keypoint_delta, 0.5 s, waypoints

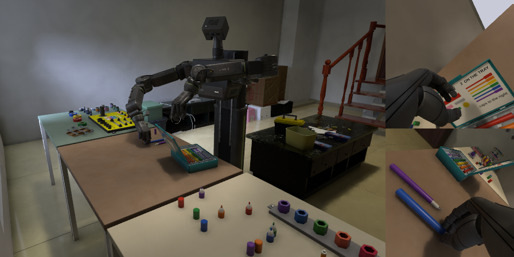R -249 499 1292, 0 100 0, 62 0 -79, 5, tips 12 29 105, 20 47 106, 5 45 105, -8 34 53, -17 33 47. L -57 300 1066, 0 100 0, 79 0 61, 19, tips 13 -24 104, 20 -55 106, 5 -55 105, -9 -34 56, -18 -32 50. Base. Camera 517, 0 31 95, 100 0 0

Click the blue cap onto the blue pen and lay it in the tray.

R485467484508500500488500500t501513496i499493497m500496498r500500496l500501496 L500500500497499498504499503t500501500i500501499m500501500l500500500 B500500500
